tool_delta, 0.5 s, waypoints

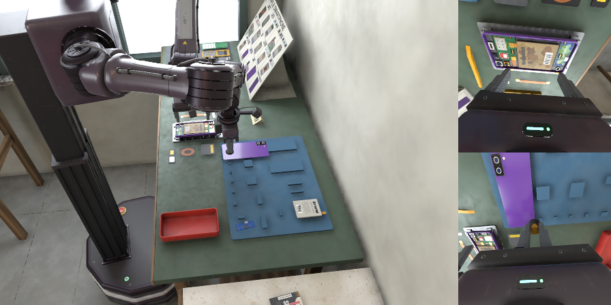R -20 872 862, 0 100 0, 11 0 -99, 16. L -156 899 1043, -2 97 26, -100 1 -10, 99. Base. Camera 947, -2 72 69, 100 2 0

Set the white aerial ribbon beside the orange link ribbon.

R500500500500500500484 L471501543499500500511 B500500500
